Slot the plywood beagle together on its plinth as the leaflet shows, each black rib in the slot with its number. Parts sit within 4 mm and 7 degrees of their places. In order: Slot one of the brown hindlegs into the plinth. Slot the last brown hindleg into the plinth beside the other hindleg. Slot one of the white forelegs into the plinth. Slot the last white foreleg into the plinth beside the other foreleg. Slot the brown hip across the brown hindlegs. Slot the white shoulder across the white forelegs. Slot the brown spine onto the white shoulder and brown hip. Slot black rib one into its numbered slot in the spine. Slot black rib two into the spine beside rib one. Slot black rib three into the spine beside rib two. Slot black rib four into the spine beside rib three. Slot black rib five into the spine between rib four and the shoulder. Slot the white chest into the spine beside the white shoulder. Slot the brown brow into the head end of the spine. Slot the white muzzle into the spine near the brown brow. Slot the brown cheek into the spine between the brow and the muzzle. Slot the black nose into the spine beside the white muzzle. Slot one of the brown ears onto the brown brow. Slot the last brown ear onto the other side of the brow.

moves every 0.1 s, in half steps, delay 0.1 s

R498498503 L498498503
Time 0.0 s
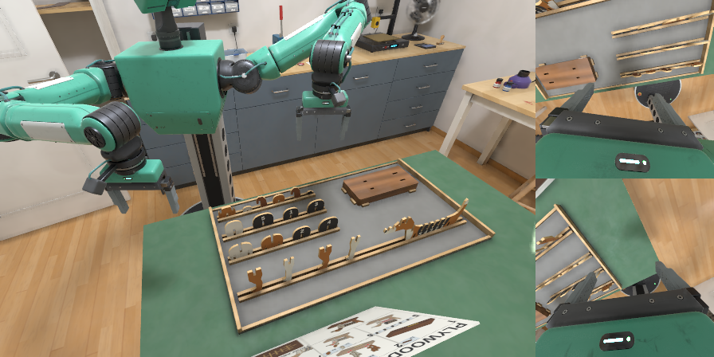C540 R429613357499600500400499504110e344568394 L536603413500600500400500503110e570539500

B501502505
B502509518
B504517534
B506525548
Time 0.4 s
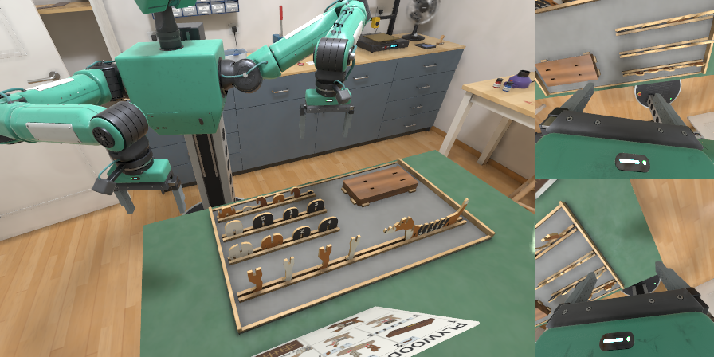C540 R436613356500600500400500500110e349568392 L541603417500600501400500499110e571539503

B507530558
B507533564
B507532564
B506529560
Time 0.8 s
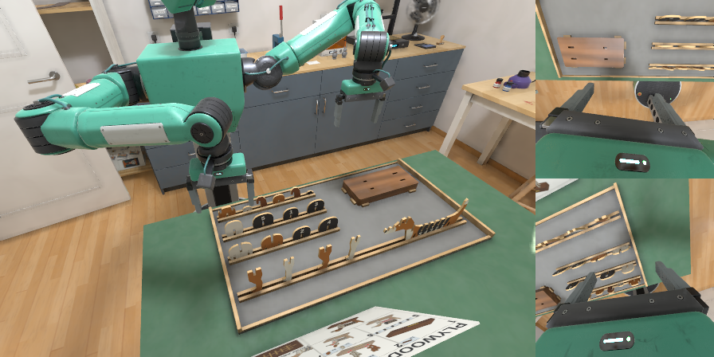C540 R478613359499600500402499482110e382568379 L571603437499600500402500481110e582539526

B505524550
B504518535
B503509518
hold
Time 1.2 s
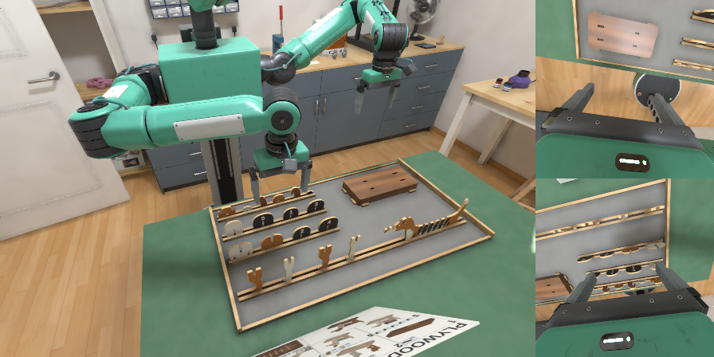C540 R507613367499600500405499469110e414568372 L588603456499600500405499468110e589538549

hold
hold
hold
hold
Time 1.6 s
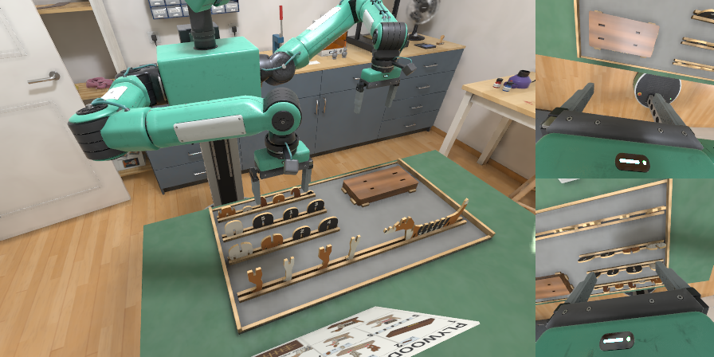C540 R506613366500600500405500469110e414568372 L587603456500600500405500468110e589538549

hold
hold
hold
hold
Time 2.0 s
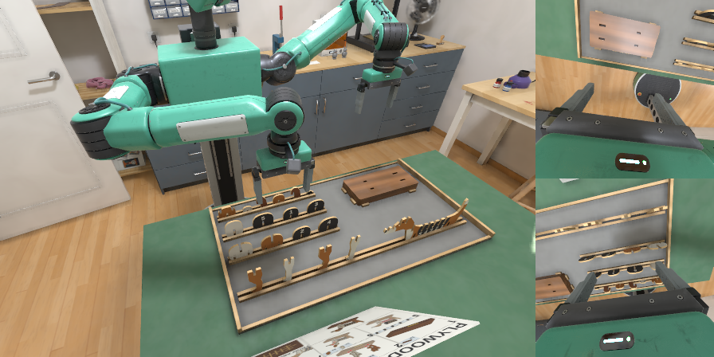C540 R506613366499600500405499469110e414568372 L588603456500600500405500468110e589539549

hold
R499496502
R497492500
R496486502e503490500 Le507492495
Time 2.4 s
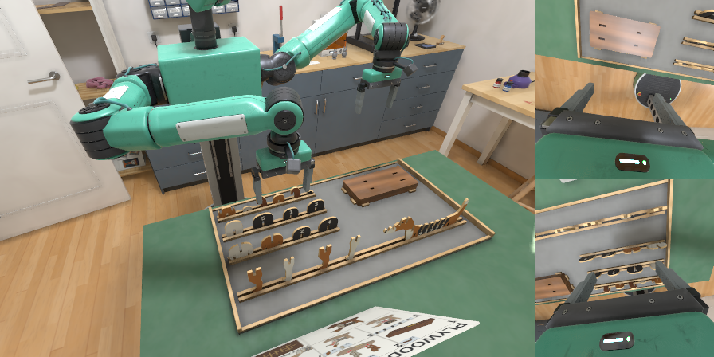C540 R507613366499600500405499469110e414568372 L588603456500600500405500468110e589539549

R496480502e503482500 L496500502e508486493
R496476502e504476501 Le508484493
R498474503e504474501 Le509484492
R499466502e504470501 L499498502e509478492
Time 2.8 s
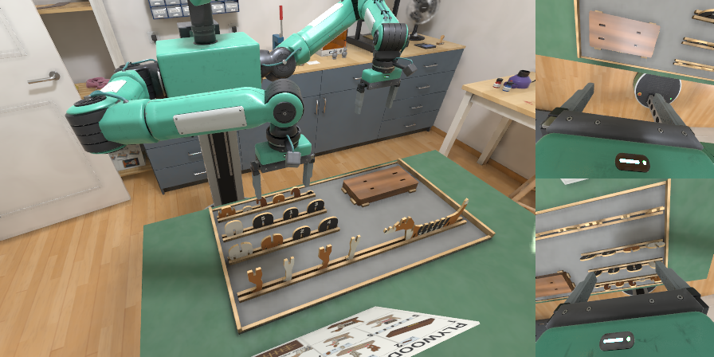C540 R506608366499600500405499469110e414564372 L588603456500600500405500468110e590536549

R497464500e504468501 Le510476490
R496460502e504464501 Le512476492
R496458502e504462501 Le513474490
R497458500e504460501 Le512472489
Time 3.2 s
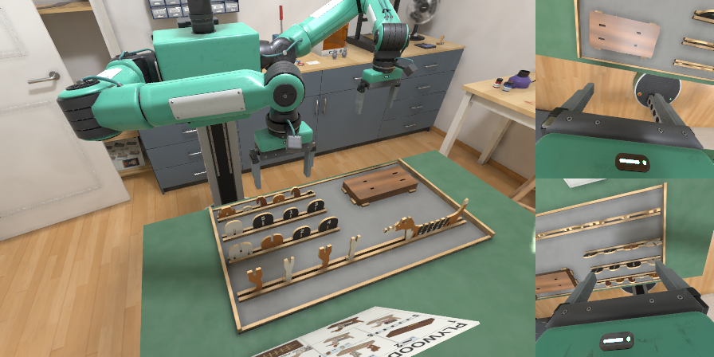C540 R506599366499600500405499469110e414554372 L588603456500600500405500468110e592528547

R497456500e504460501 L497498500e512474489
R498456503e504462501 Le512478489
R498458503e504462501 Le512478489
R498458503e504462501 Le512478489
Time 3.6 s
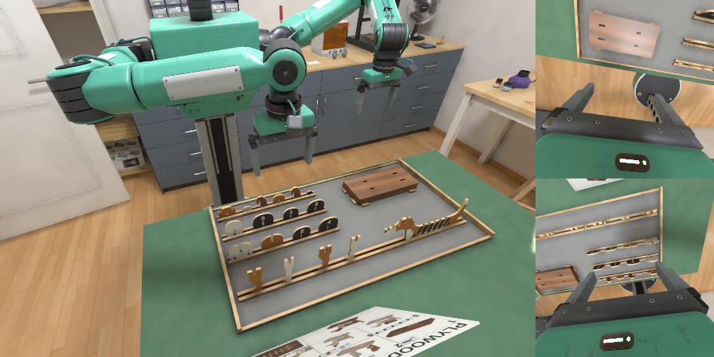C540 R506590366499600500405499469110e414545372 L588603456500600501405500468110e593522546

R496462502e504466501 Le513480490
R496466502e504466501 L499496502e513480490
R497470500e504470501 Le512482489
R497474500e504478501 Le510488490
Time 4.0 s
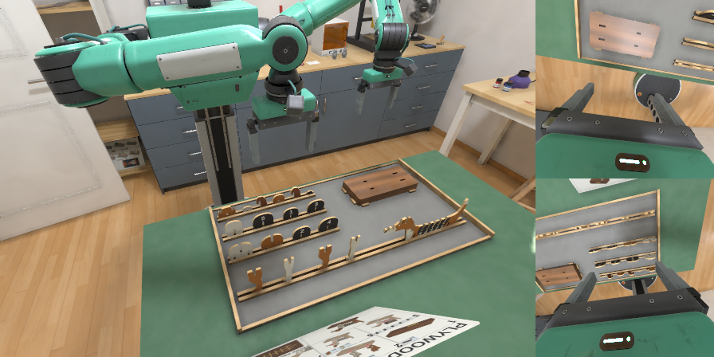C540 R506583366499600500405499469110e414539372 L588603456500600500405500468110e595518544

R496480502e504484501 L496496502e508494493
R496486502e504488501 Le507498495
R496490502
hold
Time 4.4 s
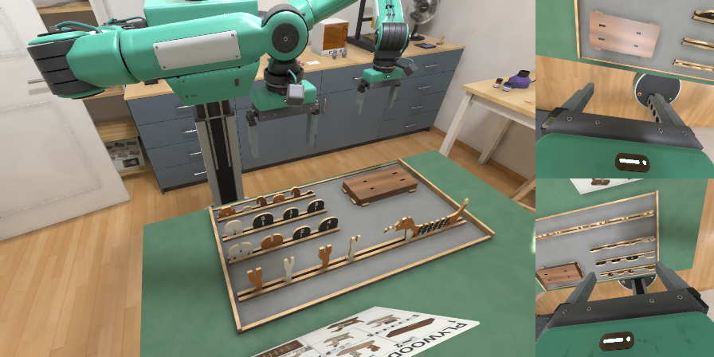C540 R506580366499600500405499469110e414535372 L588603456500600500405500468110e596515543

hold
hold
R490498503 L492492488500504500460
R482498504500502500500 L485490478500508500460
R478498503 L483496474500508500460
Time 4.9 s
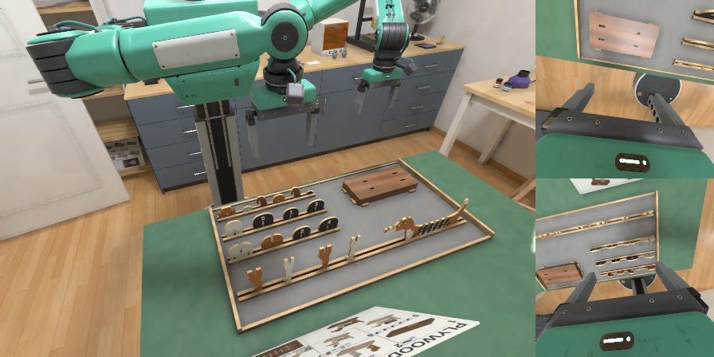C540 R505580366499600500405499469110e412534372 L587603454500600500404500470089e598519541

R478498503500502500500 L484500472500508500460
R478498503 L483502474500510500462
R479498504500502500500 L484504475498510499500
R479496504 L484504475498508499500e524612476
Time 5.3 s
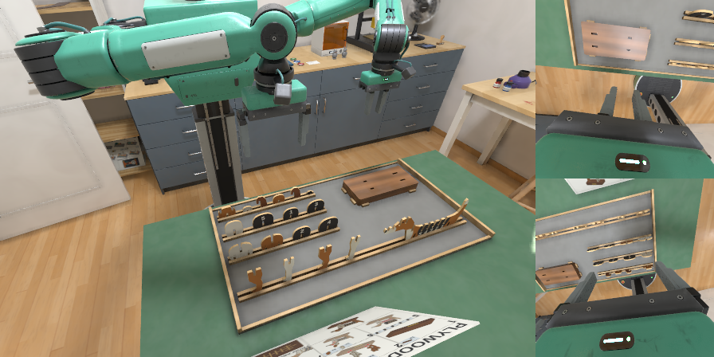C540 R501580366499600500404499471110e409534371 L584603448499600501403500476022e602528538

R479496504500502500500 L484504475500508500500e522672469
R472498503 L482508471500512500500e507710452
R463498504500504500500 L478512460498518499500e494688427
R459498503 L473514453501520498500e491630419
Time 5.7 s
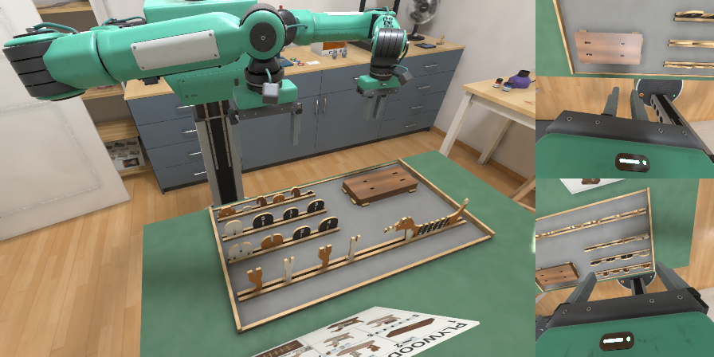C540 R497579367499600500404499472110e404534370 L581604442499600500401499484022e606560531

R455500502500504500500 L469512450501522498500e491588419
R438498504500506500500 L463516435498530499500e488568409
R413498510500510500500 L452524413498544499500e490542390
R394498511500512500500 L446528398500552500500e495510384
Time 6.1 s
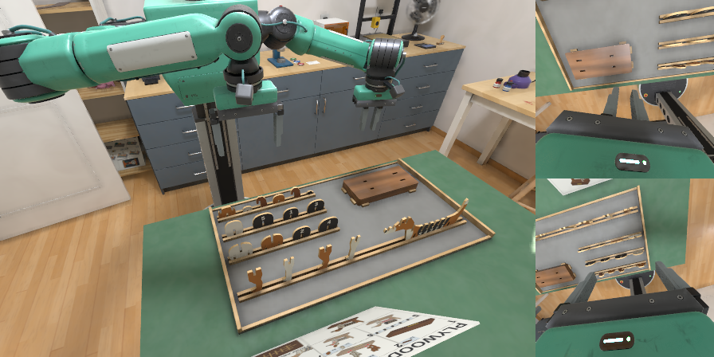C540 R487580368499600499403499476110e394535369 L574609429499600500400499502022e603582513

R383498509500512500500 L444532394500554500500e496488387
R377498510502512501500 L445534395498552499500e489484389
R375498513502512501500 L447532397497552500500e473506392
R372498513502512501500 L447534397497554500500e459524391
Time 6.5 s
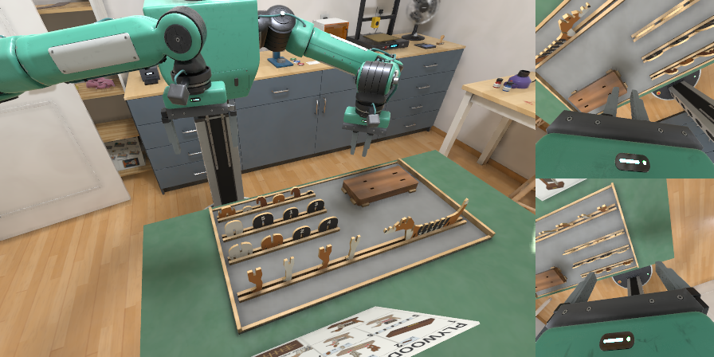C540 R459580370500600499401499486110e363536373 L561617403500600501411500546022e600582481

R370498512502512501500 L447536397497554500500e452524396
R372498510500512500500 L445536395499554502500
R376498511500512500500 L445538395499552502500
R382498511502512501500 L445540395497548500500
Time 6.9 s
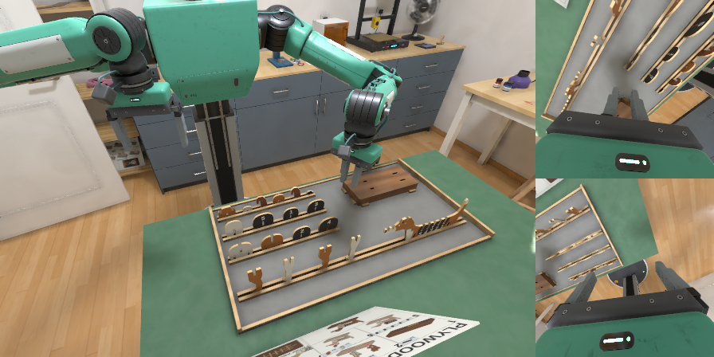C540 R435579372500600499400500494110e343538381 L550624383500600501434499575022e591586464

R390498510502512501500 L447540397497542500500
R400498510502510501500 L452540406497532500500
R410498510502510501500 L461540418497524500500
R426498510499508502500e445506556 L473536440497516500500
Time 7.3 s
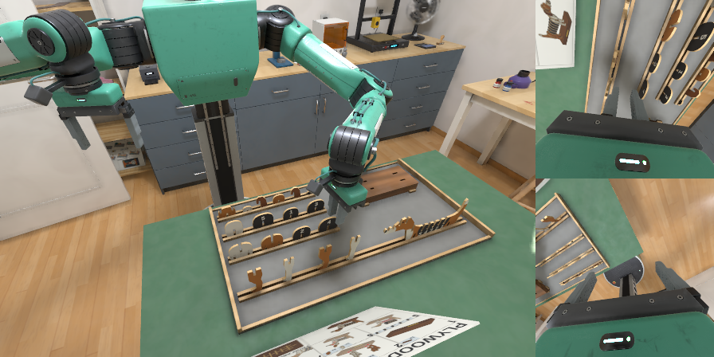C540 R408579374500600500400500503110e318542400 L537634358500600501463499593022e573587441

R438498507499506502500e456502549 L485534468
R457498506502504501500 L496526489499502502500
R472498506502504501500 L501518498
R486498504 L503510502
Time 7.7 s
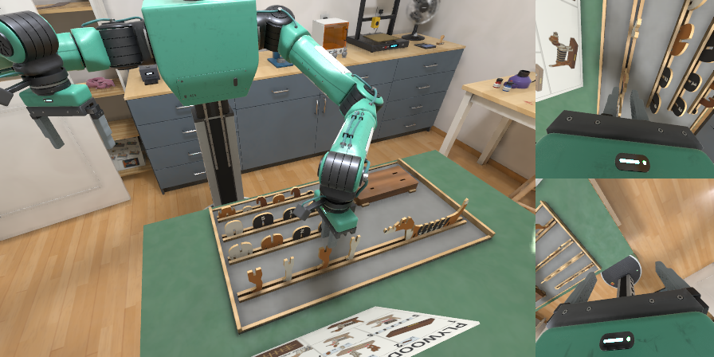C540 R396580375500600500400500507110e311543408 L534640351501600501468499595022e569588437

hold
hold
hold
hold
L502498504
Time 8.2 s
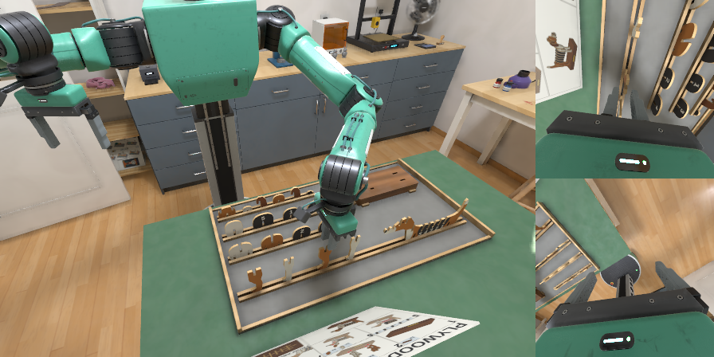C540 R394580376499600501400499508110e310543409 L534641351500600501468500595022e568589438

R503496505 L503498505
L503496505
R502496504
hold
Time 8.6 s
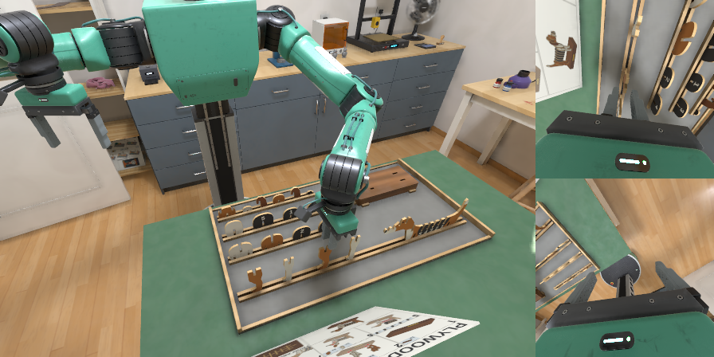C540 R394579376499600501400499508110e310543409 L534641351500600501468500595022e569589438

hold
L496508505
L493518505
L496530505
L500540503498500499500
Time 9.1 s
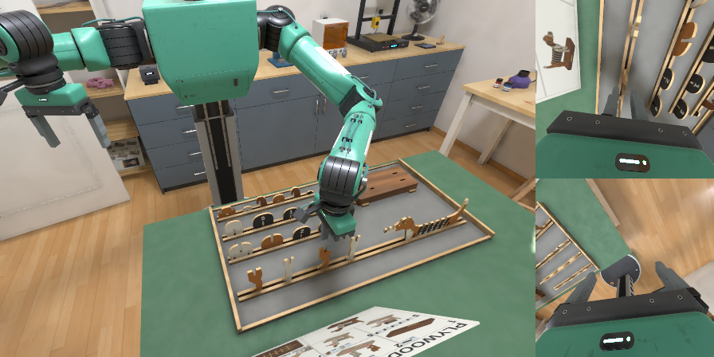C540 R394579376499600501400499508110e310543409 L533643352500600501468499595022e568590438

L503550502
L502554501
L502552501
L500546503
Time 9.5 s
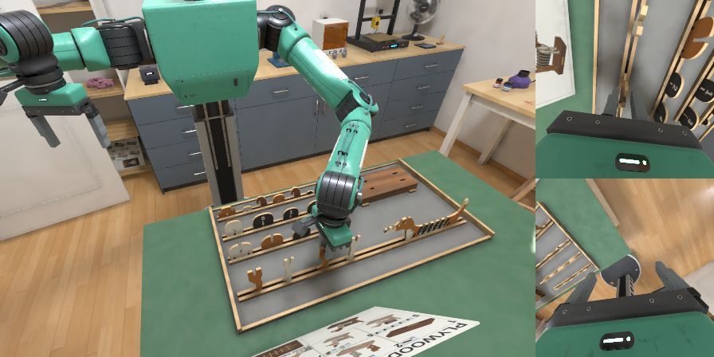C540 R394579376499600501400499508110e310543409 L533654351501600500468500595022e566594439

L500534503
L500522503
L502510504
hold
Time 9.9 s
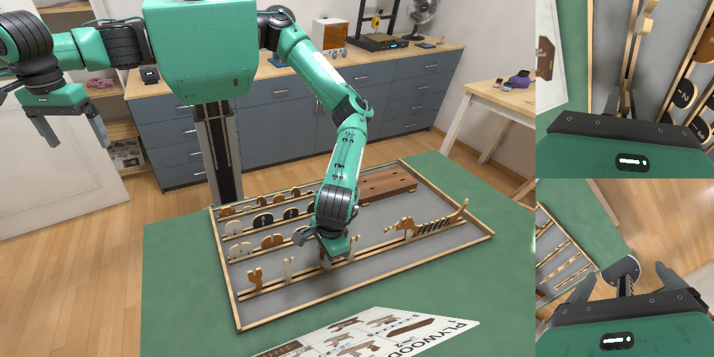C540 R394579376499600501400499508110e310543409 L533662351501600500468500595022e564597439

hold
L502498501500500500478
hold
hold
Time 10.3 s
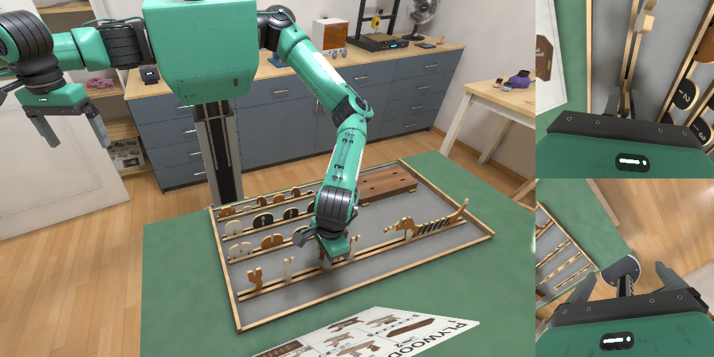C540 R394579376499600501400499508110e310543409 L533662351501600500468500595006e564597439

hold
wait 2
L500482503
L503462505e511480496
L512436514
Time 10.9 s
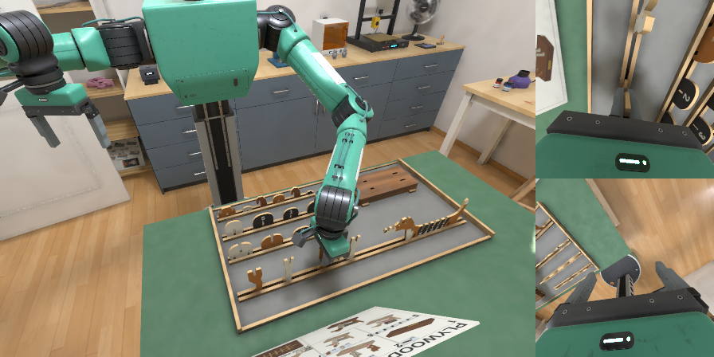C540 R394579376499600501400499508110e310543409 L533661351501600500468500595006e564597439

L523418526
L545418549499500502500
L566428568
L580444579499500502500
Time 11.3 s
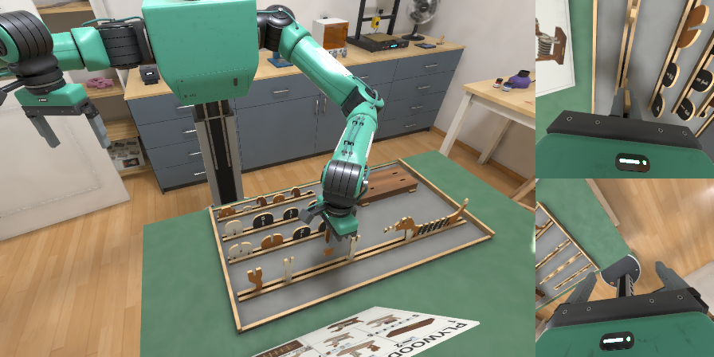C540 R394579376500600501400499508110e310543409 L541644359501600499468501595006e578590448

L584460584
L588474588498500499500
L587484590497500500500
L589492591e556474600
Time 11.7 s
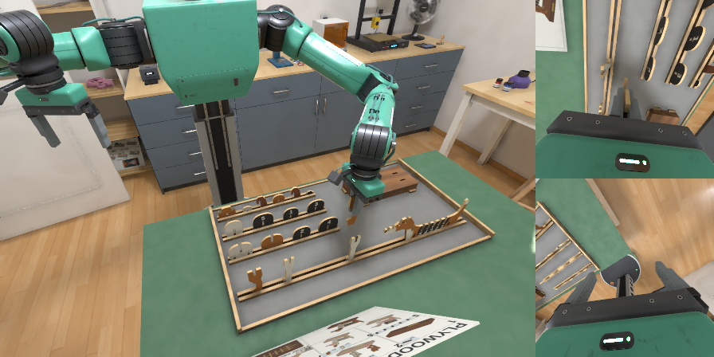C540 R394579376499600501400499508110e310543409 L559636377501600497468503595006e593586469

L590498589497500500500
L590504589
L588508588497500500500
L588510588
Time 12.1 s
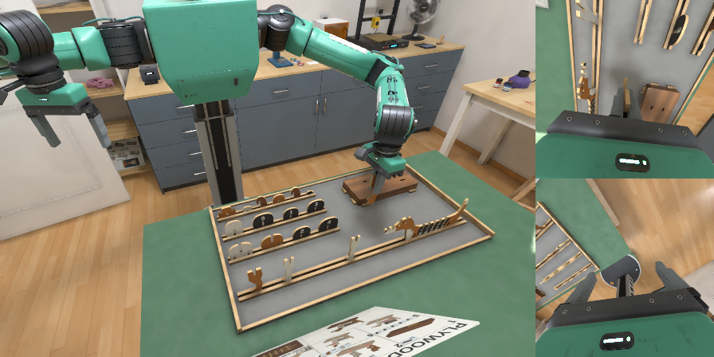C540 R394579376499600501400499508110e310543409 L579636396500600495468505595006e603579493

L587514587497500500500
L587518587
L587520587498500499500
L585520586496500499500
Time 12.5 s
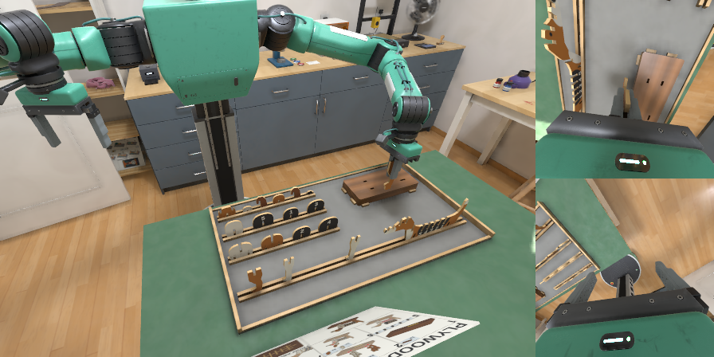C540 R394579376499600501400499508110e310543409 L597639413500600494468506595006e606573509

L584522584
L576522575
L561522561
L540522542
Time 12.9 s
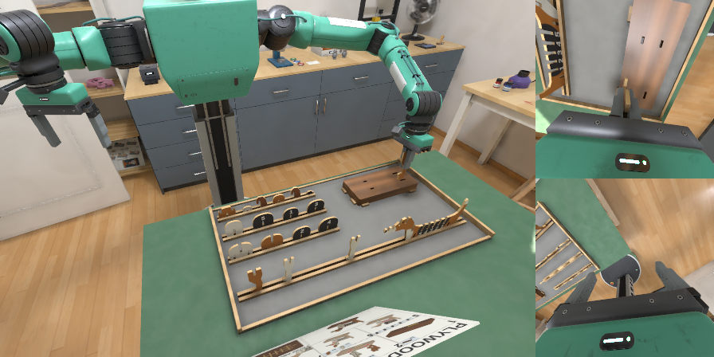C540 R394579376499600501400499508110e310543409 L617645432500600492468508595006e607561526

L520522523
L505518509
L499510502498500499500
hold
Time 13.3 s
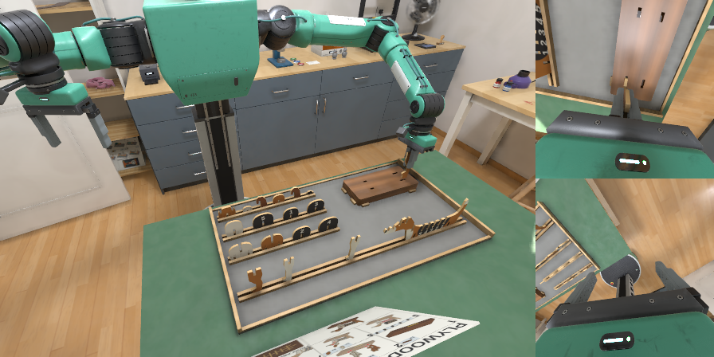C540 R395579376499600501400499508110e310543409 L621650436500600492468508595006e606560527

L499498502
hold
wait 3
L497498500
L496498499
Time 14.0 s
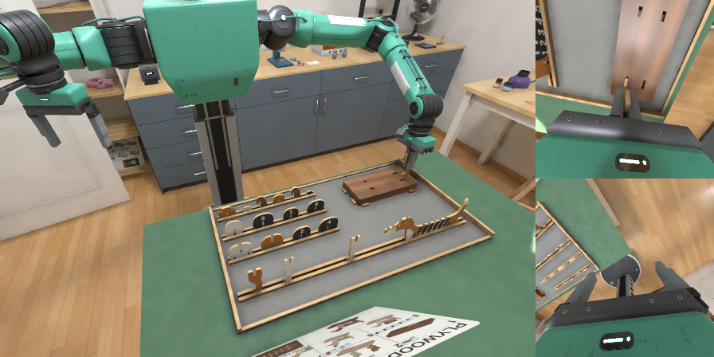C540 R395579376499600501400499508110e310543409 L621650436501600491468508595006e606560527

hold
hold
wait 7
L498504503
L499508504
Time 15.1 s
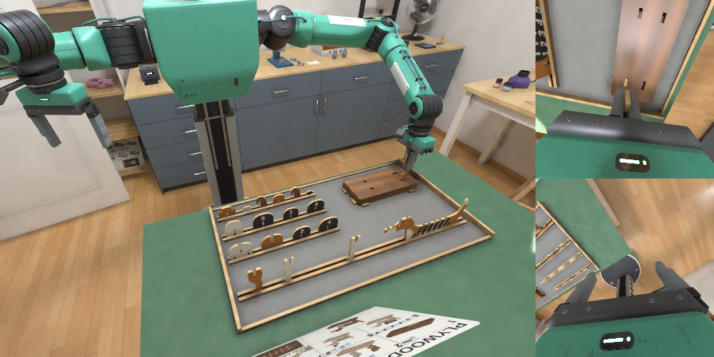C540 R395579376499600501400499508110e310543409 L621651436501600491468508595006e606561527

L499508504
L499506502
L499504502
L501502506
